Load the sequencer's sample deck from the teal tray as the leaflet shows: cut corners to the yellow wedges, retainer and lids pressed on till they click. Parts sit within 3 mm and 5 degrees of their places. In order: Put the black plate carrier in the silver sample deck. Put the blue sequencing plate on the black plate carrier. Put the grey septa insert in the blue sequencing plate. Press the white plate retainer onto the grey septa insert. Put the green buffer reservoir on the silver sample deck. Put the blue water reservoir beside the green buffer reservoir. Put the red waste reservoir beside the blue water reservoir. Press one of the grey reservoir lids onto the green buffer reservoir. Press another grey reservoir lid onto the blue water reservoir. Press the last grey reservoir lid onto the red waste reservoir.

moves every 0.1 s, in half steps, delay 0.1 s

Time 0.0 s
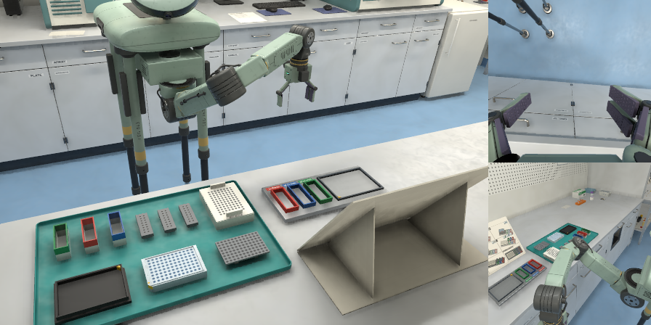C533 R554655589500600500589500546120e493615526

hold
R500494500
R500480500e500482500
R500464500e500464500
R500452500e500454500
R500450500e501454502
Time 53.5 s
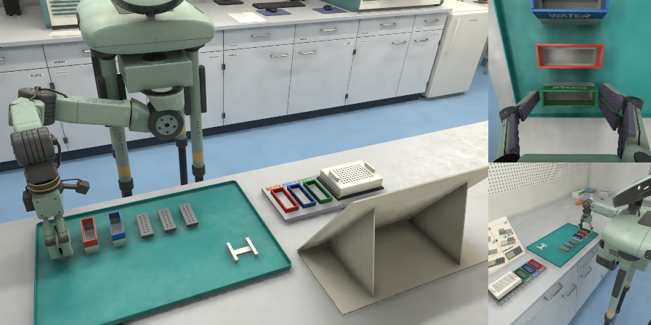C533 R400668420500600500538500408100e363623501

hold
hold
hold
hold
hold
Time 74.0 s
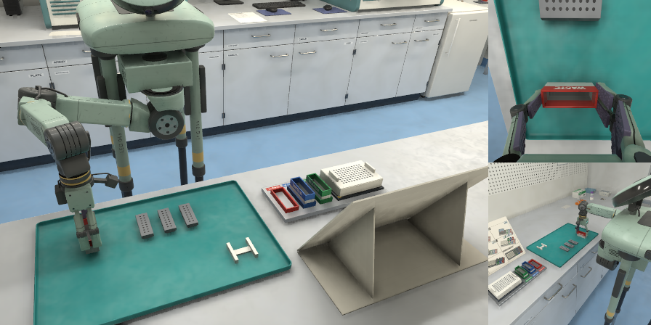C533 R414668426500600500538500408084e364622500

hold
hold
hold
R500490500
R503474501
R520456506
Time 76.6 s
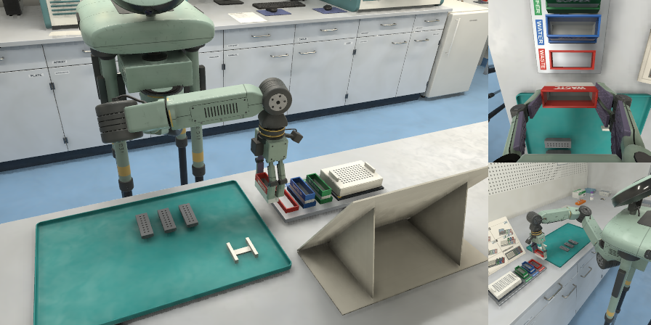C533 R524655461499600500538500408084e436609454

R543512513
R522512505
R508508502
hold
hold
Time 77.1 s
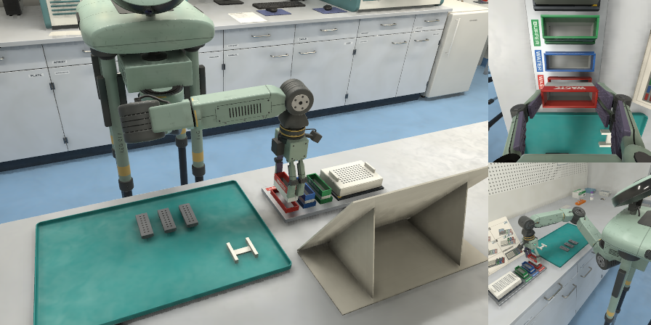C533 R535657465500600500538500408084e446609454

hold
R499514498
R499526498
R499530498
R499524498
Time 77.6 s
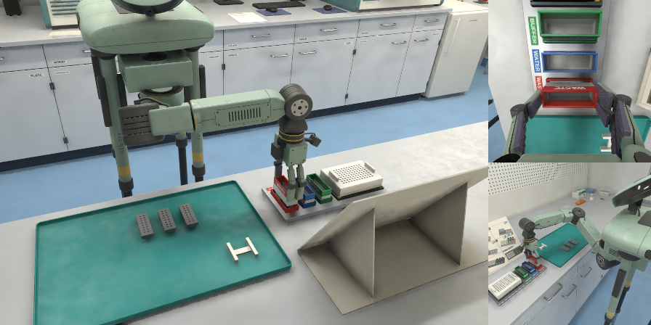C533 R535661465500600500538500408084e446610454

R500520500
R500516500
hold
R500502500
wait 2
R500502500500500500514
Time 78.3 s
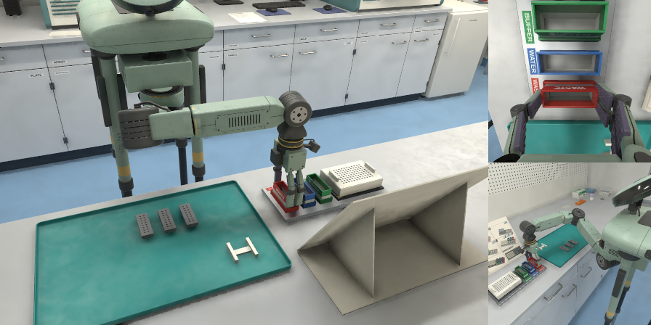C533 R535665465500600500538500408084e446612453

hold
hold
hold
R500500500
hold
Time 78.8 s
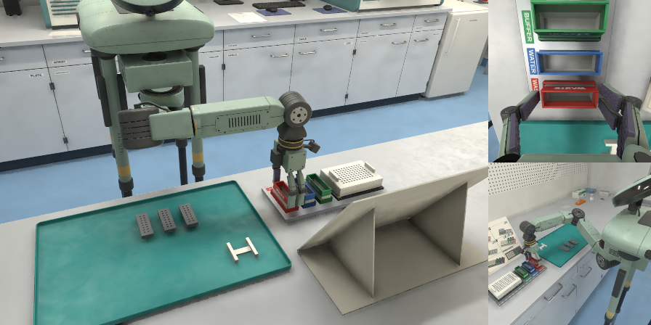C533 R535665465500600500538500408098e446612453

R500494500
R500484500
R489472497
R471462492
R443462484
R414476478
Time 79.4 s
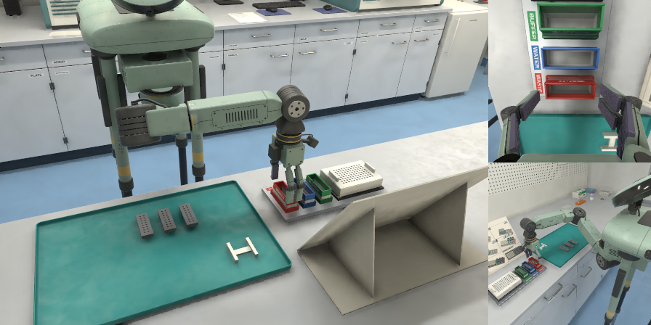C533 R532660464500600500538500408098e443610453

R391490473
R383498471
R380500471
R378502470
R382504470
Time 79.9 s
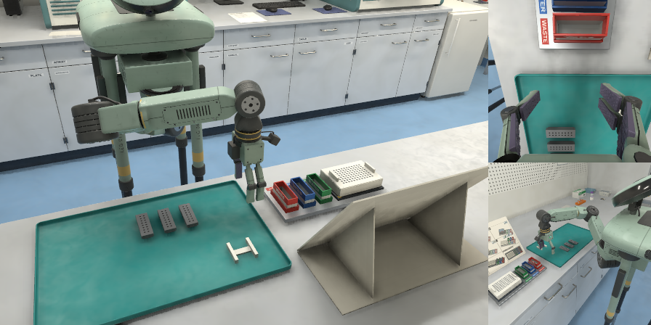C533 R505656457501600499538499408098e415612457

R382508470
R393514475
R409522479e424514548
R435530482e443496545
R460532489e466500528
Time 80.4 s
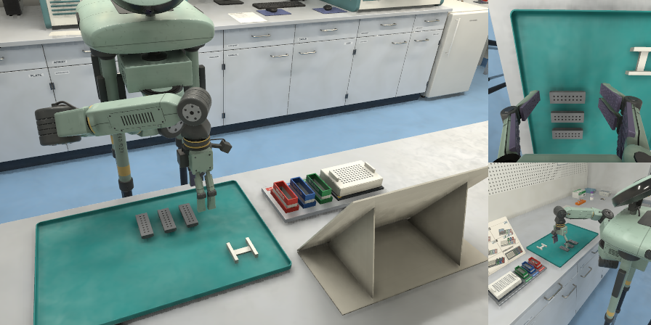C533 R476659451501600500538499408098e389620468

R480528494
R492518498
hold
hold
hold
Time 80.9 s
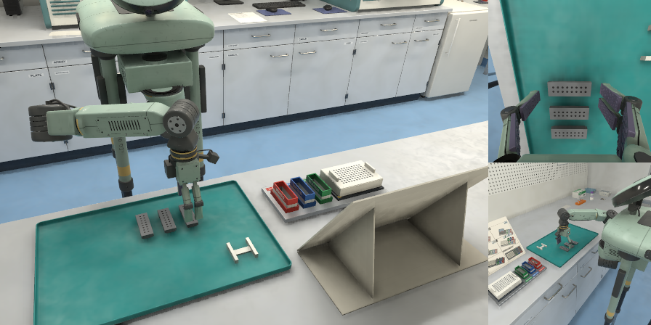C533 R470665449500600500538500408098e384621472

R500508500
R500518500
R500528500
R500530500
R500526500
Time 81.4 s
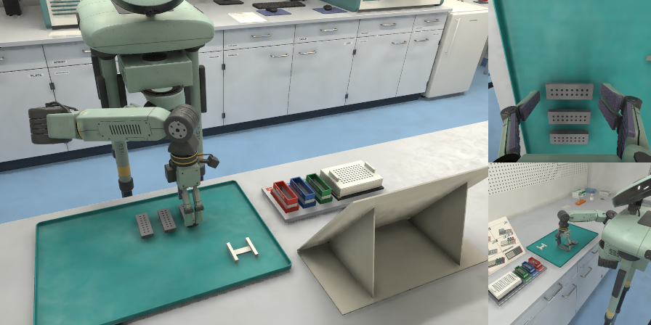C533 R470669449500600500538500408098e384622472

R500514500
R500506500
hold
hold
R500500500500500500473
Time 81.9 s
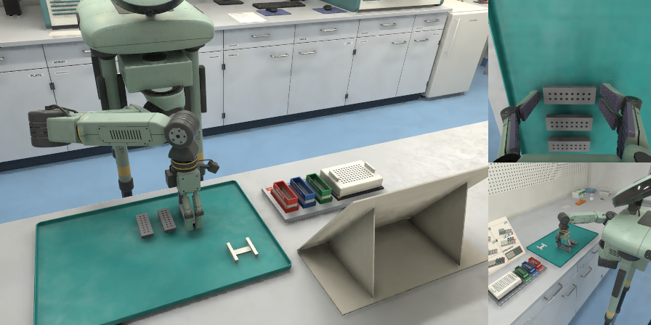C533 R470672449500600500538500408098e384624472

hold
hold
hold
hold
hold
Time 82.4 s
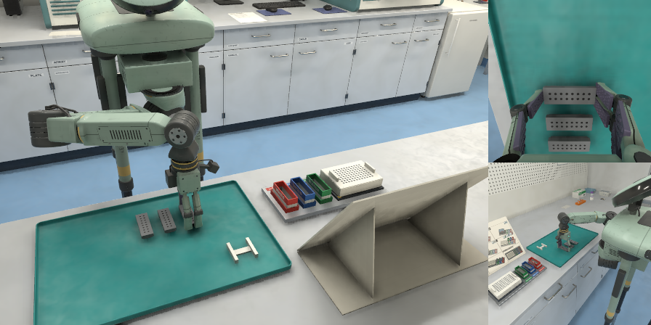C533 R470672449500600500538500408085e384624472

hold
hold
hold
hold
R500488500
R503474501
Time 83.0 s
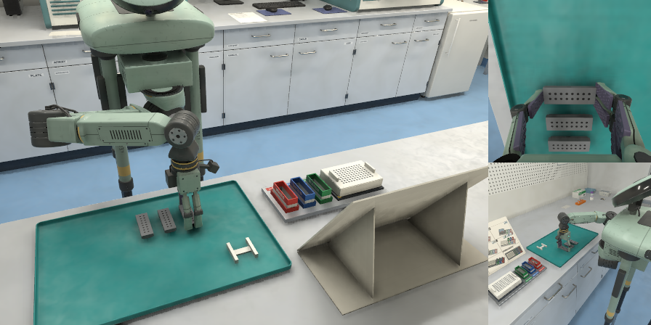C533 R470672449500600500538500408084e384624472

R511452503
R524434509
R554430516
R584438525
R607458532
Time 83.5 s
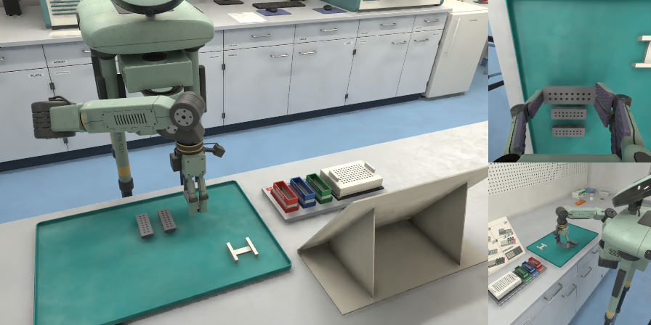C533 R476659451500600500538500408084e389616470

R618476535
R618490535e610488453
R618496535e615502454
R621502535e618498466
R621502535e618492478
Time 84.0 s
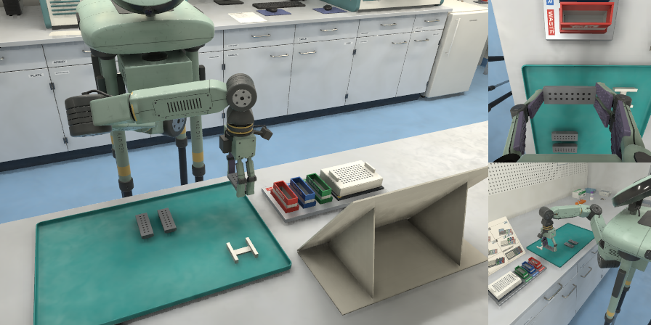C533 R506652459499600500538500408084e417609458

R622500537e626512478
R621500535e626516487
R618504535
R616502534
R603500530
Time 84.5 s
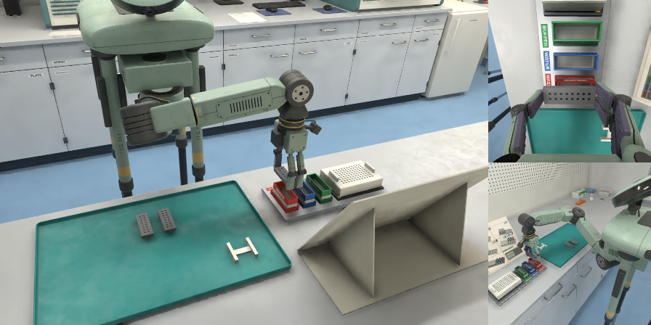C533 R537653468499600501538501408084e451609454

R589502525
R565508518
R544514510
R521512503
R506508499
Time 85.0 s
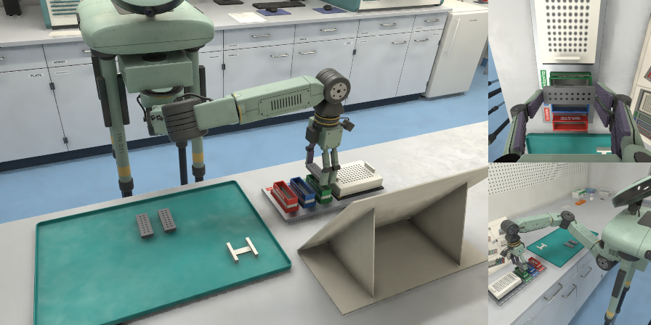C533 R558654475500600500538500408084e471610459

R500504500
hold
hold
hold
R500508500
R499516498
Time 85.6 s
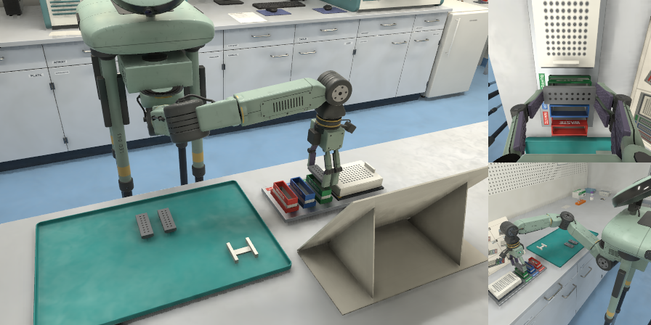C533 R559655475500600500538500408084e471610459

R501520497
R502520499
R500516500
R498512501
hold
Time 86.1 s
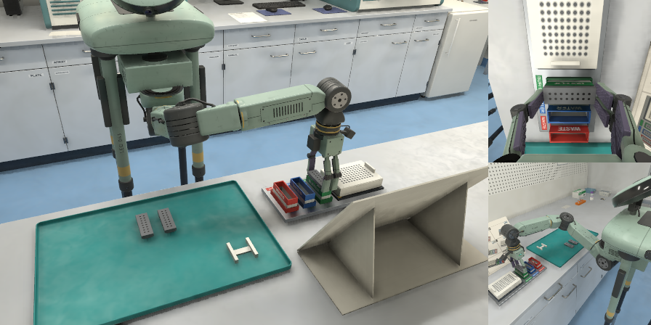C533 R559659475500600500539500408084e471612458

hold
R502510499
R502516499
R501520497
R499524498
